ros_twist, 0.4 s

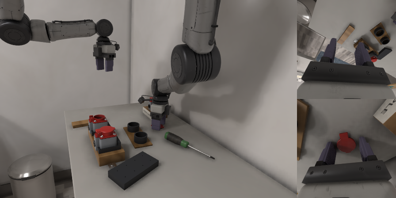R 392 -79 14, 0 0 -100, 100 -6 0, 60. L 399 200 244, 0 0 -100, -28 -96 0, 48. Base. Camera -353 -271 372, 91 30 -30, 33 -94 4

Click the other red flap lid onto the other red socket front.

right_twist: {linear: {x: 0.000, y: 0.001, z: -0.002}, angular: {x: 0.00, y: 0.00, z: 0.00}}
right_gripper: {position: 0.033}
left_twist: {linear: {x: 0.000, y: 0.000, z: 0.000}, angular: {x: 0.00, y: 0.00, z: 0.00}}
left_gripper: {position: 0.048}
cmd_vel: {linear: {x: 0.000, y: 0.000}, angular: {z: 0.000}}
